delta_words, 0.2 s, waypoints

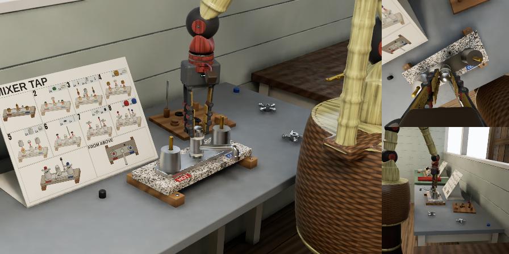R 47 666 1530, 1 100 0, 94 -1 35, 32. Base. Camera 810, 2 40 92, 100 -4 0

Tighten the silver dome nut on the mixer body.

R left 1 cw 30 close 31 B500500500
